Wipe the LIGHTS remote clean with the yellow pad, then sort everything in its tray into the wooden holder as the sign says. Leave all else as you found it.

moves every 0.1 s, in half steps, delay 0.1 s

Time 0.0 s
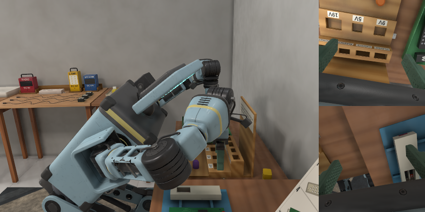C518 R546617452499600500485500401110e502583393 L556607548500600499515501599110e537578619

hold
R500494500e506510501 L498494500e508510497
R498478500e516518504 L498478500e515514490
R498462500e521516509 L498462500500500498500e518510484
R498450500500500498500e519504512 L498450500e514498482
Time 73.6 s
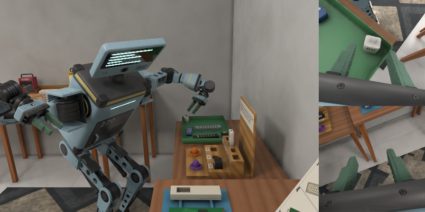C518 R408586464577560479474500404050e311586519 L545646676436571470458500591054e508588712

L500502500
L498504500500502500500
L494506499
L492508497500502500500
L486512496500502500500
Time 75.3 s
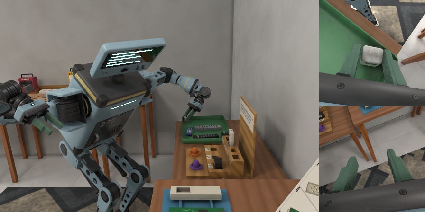C518 R408586465577560479474500404050e311586519 L536655673435571472460500592033e505587714

hold
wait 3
L500478500
L500454498498502500500
L502444486493508495500e489502505
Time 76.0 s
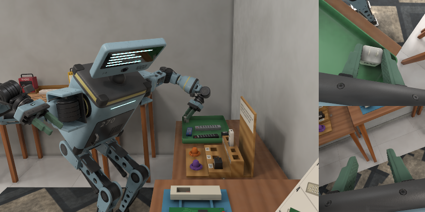C518 R408586465577561479474500404050e311586519 L536652673435571472460500592033e503587714

L504446468485518492500e494508503
L507458444475530487500
L510474423464542479500
L512488405455552474500
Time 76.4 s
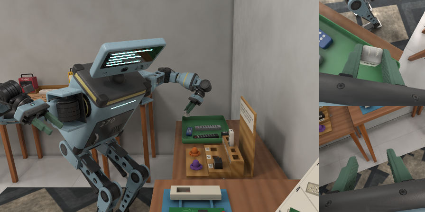C518 R408586465577560479474500404050e311586519 L537642663437572473478517596033e505588713

L513498393451558474500
L514504389449560472500
L514504389449560470500
L513502391454560466500
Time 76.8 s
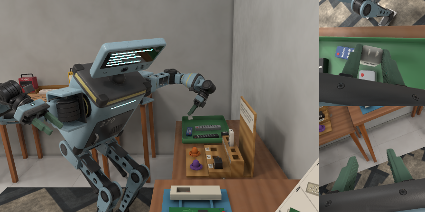C518 R408586464577561479474500404050e311586519 L540641640440575473527551582033e518590706

L515502391456562462500
L517504393461562459500
L517506395463562455500
L518504399467562454500
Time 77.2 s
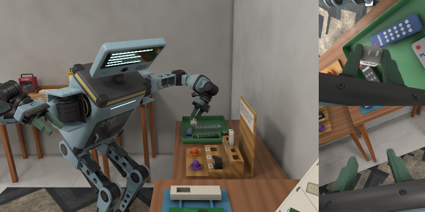C518 R408586464577561479474500404050e311586519 L543642616451583475574555539033e532591694

L518504399473564454500e554492436
L519504398478566453500e556488422
L520504400480566453500
L520504404486566452500
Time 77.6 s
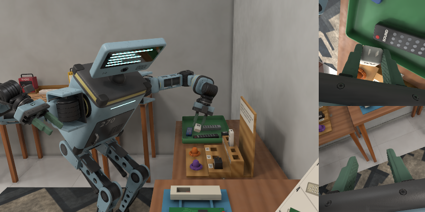C518 R408586464577561479474500404050e311587518 L547643593471593477595527486033e544589678

L519504408492564449500
L521502410499562443500
L523500414505560442500e528482401
L522500416511560441500e522478400
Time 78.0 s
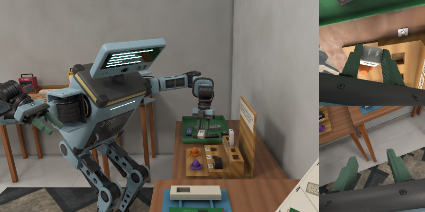C518 R408586465577561479474500404050e311586519 L552644572500598482579489440033e552587657

L524498418517558440500e515478393
L524498418523554440500e508476388
L524496418527552441500
L522496422533550444500
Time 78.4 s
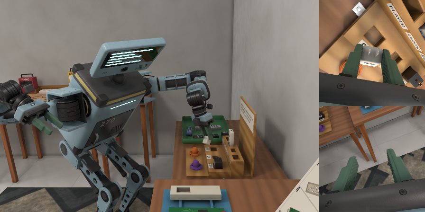C518 R408586464577561479474500404050e311586519 L557643553537592488536474411033e554582632

L521498426537546448500
L518504436534536456500
L514512451528526465500
L510520471519516478500e482502447
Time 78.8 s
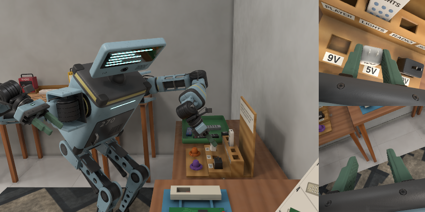C518 R408586464577561479474500404050e311586519 L560644538565576493498492400033e549580610

L506524487509508489500e490504471
L503514494504504497500
hold
hold
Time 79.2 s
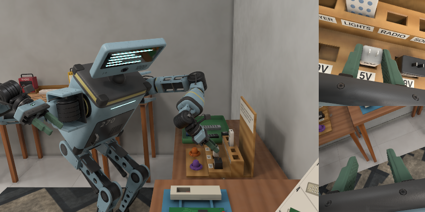C518 R408586465577561479474500404050e311586519 L561647535570571494492500400033e547580606

L500506502498500500500
L500514502498500498500
L500520500498500498500
L500522500
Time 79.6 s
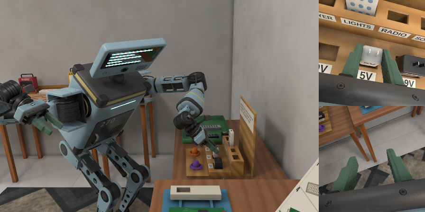C518 R408586465577560479474500404050e311586519 L561650535571570493492499400033e548582605

L500522500
L500518500
L500510500
L500504500
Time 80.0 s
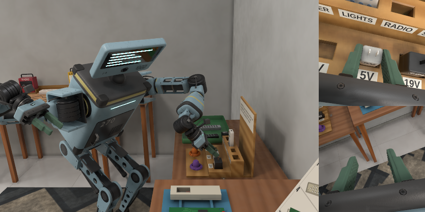C518 R408586464577560479474500404050e311586519 L561654535571570493492499400033e548584605

hold
hold
L500500500500500500510
hold
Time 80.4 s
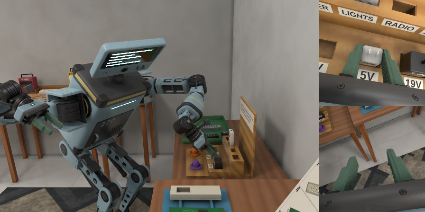C518 R408586464577560479474500404050e311586519 L561654535571570493492499400033e548585605

hold
hold
L498498500
L494492501
L488482503
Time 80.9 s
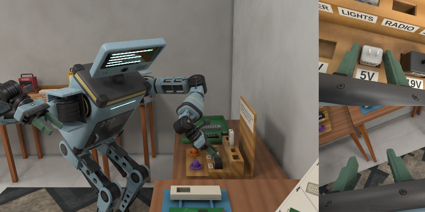C518 R408586464577560479474500404050e311586519 L561654535571570493492499400043e547584605

L477472503498498500500
L471464508494494501516
L470464518485484504500
L474470529475472507500
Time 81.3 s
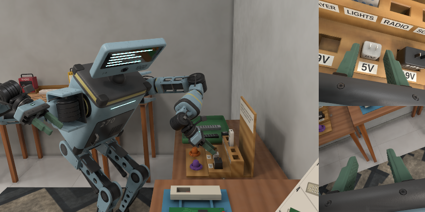C518 R408586464577560479474500404050e311586519 L556647536571570493495495400055e548581606

L483482540463458509500e514504536
L490494549452446510500e518514549
L493502556448440512500e518524553
L497506558446436512500
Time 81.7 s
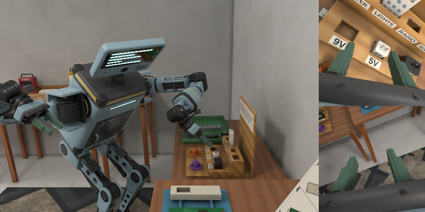C518 R408586465577560479474500404050e311586519 L552644547566575495536462415059e551584616

L499506558446434512500
L497504556448434512500
L495504556450432512500
L497506558450430512500e505522559
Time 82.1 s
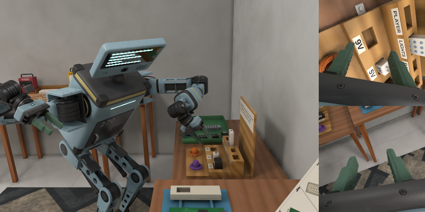C518 R408586465577560479474500404050e311586519 L551645559562578496569443456059e554592630

L497506558452430510500
L497504558453430508500
L495504558455430509500
L497504558455428509500
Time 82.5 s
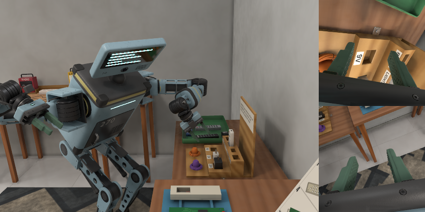C518 R408586465577560479474500403050e311586519 L550646573556583499580446527059e554597643

L497504556457426509500e492516562
L497504556457426509500e488510561
L495504558459426507500e486510563
L495506558461426507500e484508563
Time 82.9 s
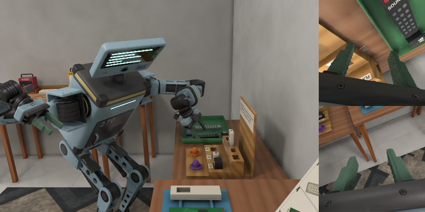C518 R408586464577560479474500403050e311586519 L550646584551586501556466575059e551600657

L497504554463426508500e483504560
L498504552465430506500e481500558
L497504544471440505500
L498502534479454504500
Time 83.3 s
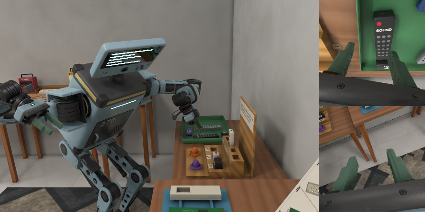C518 R408586465577560479474500404050e311586519 L549647596545589503508493599059e547600670

L498500520490474503500
L499500506
hold
L500502500500500500500
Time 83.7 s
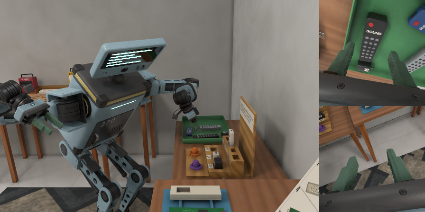C518 R408586464577560479474500404050e311586519 L549647600543590504492500600059e546600672

L500500500
L502502500
L508518499
L514536500
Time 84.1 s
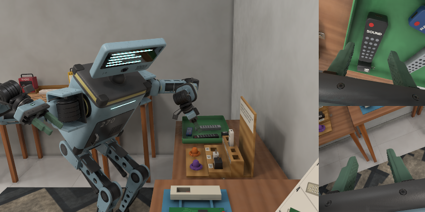C518 R408586464577560479474500404050e311586519 L550649600543590504491500600059e546601673

L518542500
L520542502
L516538502
L514530500
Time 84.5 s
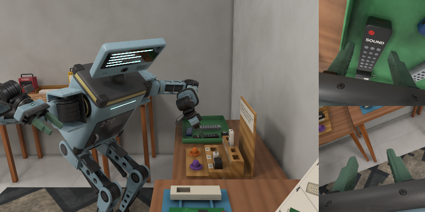C518 R408586465577560479474500404050e311586519 L554659600543590504491500600059e545604674

L508516499
L502504500
hold
L500498500500500500468
L500500500
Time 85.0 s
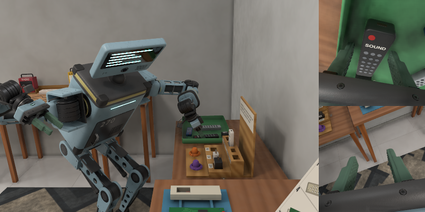C518 R408586465577560479474500404050e311586519 L555660600543590504492500600059e544604674

hold
hold
hold
hold
L500478500
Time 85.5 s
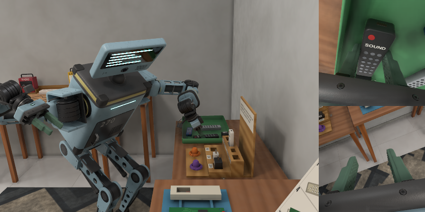C518 R408586464577560479474500404050e311586519 L555660600543590504492500600038e544604674

L498454498500502498500
L499438490502510498500e507474493
L498436482508518497500
L496440465517532494500
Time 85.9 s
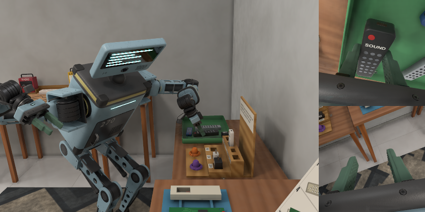C518 R408586465577560479474500404050e311586519 L554650599545589503497499600038e546600672

L492448449523548491500
L492454435532560488500e528486417
L491460424538566487500e530462407
L492464420540566485500e524430404
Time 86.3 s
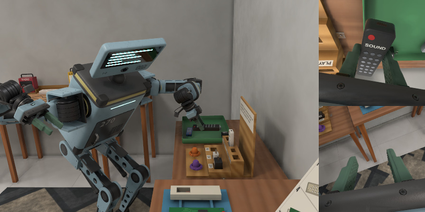C518 R408586465577561479474500404050e311586519 L553639586552585502534477591038e552595655

L493464423542566485500e513406409
L499464423544566485500e501406411
L506466422546564484500e492418414
L512468421548562484500e488438420
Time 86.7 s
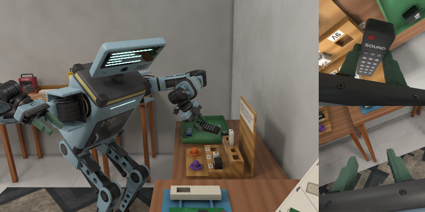C518 R408586465577561479474500404050e311586519 L552631569563578500567446551038e553576634

L516468419550562484500e483452425
L518472420553560482500
L520472420555558483500
L522474420557556483500
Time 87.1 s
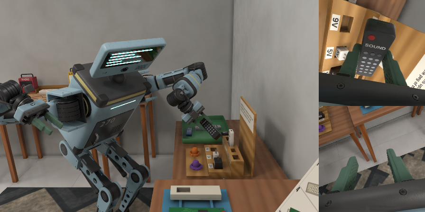C518 R408586465577561479474500404050e311586519 L556624549573568498567428485038e549567618

L526474423557554481500
L532478423559552481500
L538478424561550481500
L540480424563548482500
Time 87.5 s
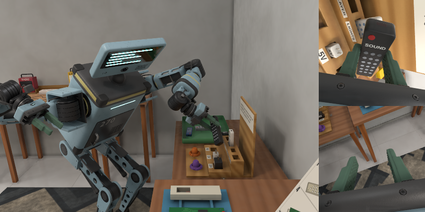C518 R408586465577561479474500404050e311586519 L562619534580560496545436437038e542562604

L541484426563548480500
L541486428563544480500e474512448
L541488432563540482500e476520451
L533498442552532484500
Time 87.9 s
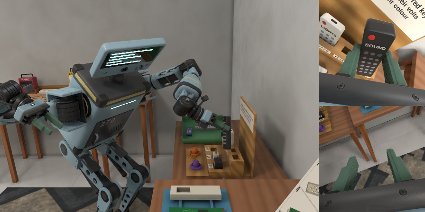C518 R408586465577561479474500404050e311586519 L571616518587549494510472404038e535564591

L525508457540524487500
L515516474525514491500
L508522487513508496500
L503516494
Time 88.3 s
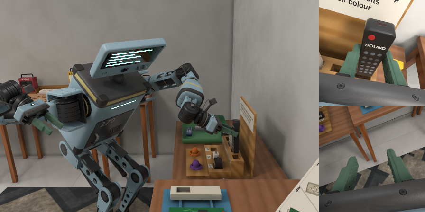C518 R408586464577561479474500404050e311586519 L576618509590543493492499400038e532567585

L502506500502500500500
hold
hold
L500506500
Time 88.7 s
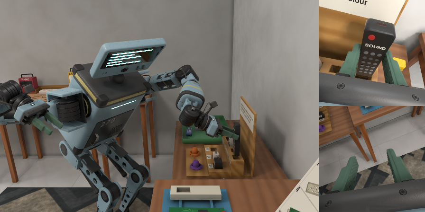C518 R408586464577560479474500404050e311586519 L576619509590543493492500400038e532568585

L502512500
L502518500
L500522500
L500532500
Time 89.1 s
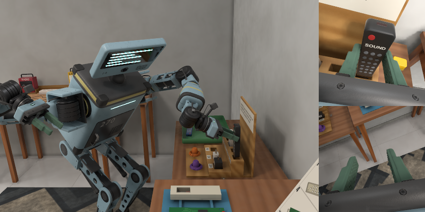C518 R408586464577560479474500404050e311586519 L576622509590543493493500400038e532570584

L500542500
L500548500
L500546500
L500538500e497518494
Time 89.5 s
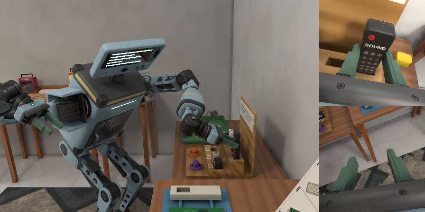C518 R408586464577560479474500404050e311586519 L576632509590543493493500400038e533577583

L500528500e495510493
L498514500
hold
hold
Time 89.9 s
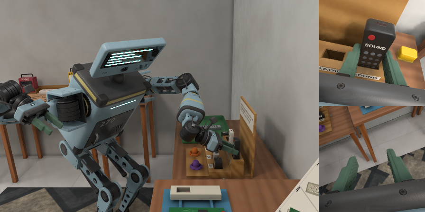C518 R408586464577560479474500404050e311586519 L576637509590543493492500400038e532578582

hold
hold
hold
L502498500
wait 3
L500500500500500500510
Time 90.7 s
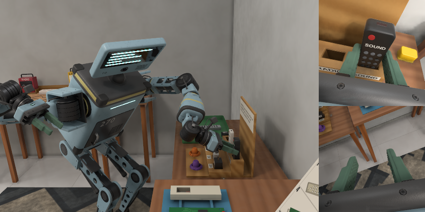C518 R408586464577560479474500404050e311586519 L576636509590543493492500400038e532578582

hold
hold
hold
L498498502
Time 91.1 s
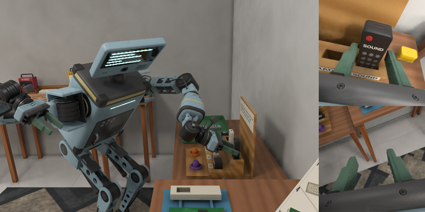C518 R408586465577560479474500404050e311586519 L576636509590543493492500400048e532578582

L492494501
L479486504498500500500
L467478506498500502500
L462472517491498505478
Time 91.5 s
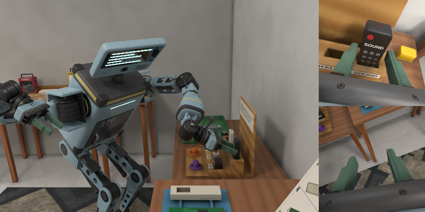C518 R408586464577560479474500404050e311586519 L573634510590543493492499400048e532575583

L459476537482494512500
L464484560471490521500
L474494583458484529500
Re500502500 L484502601451478536500e560484616
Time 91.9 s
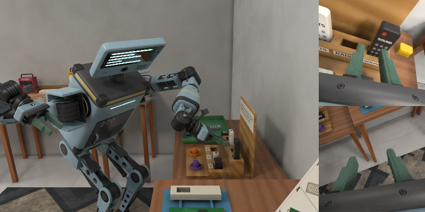C518 R408586464577560479474500403050e311586519 L565630519585552489499481402026e541569597

L492508612448472542500
L498510615448468544500
L506514616450466546500
L516520613452464548500
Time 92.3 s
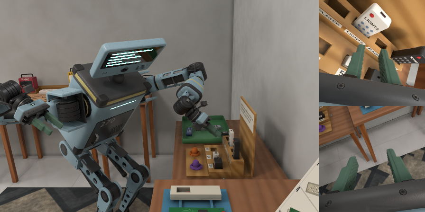C518 R408586464577560479474500403050e311586519 L563631544568571481530450419026e552572629

L523520612456460549500e504536664
L527522610460458549500e485534655
L533520605462458550500e470536645
L540524602465458552500
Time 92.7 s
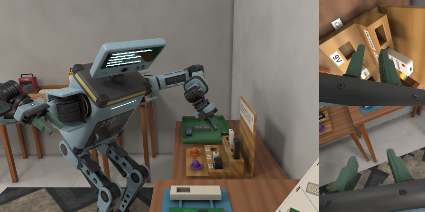C518 R408586465577560479474500403050e311586519 L569635568546585472570447453026e549580664

L547524596469456553500
L551524593473456553500
L552522589478458552500
L545522578482462548500
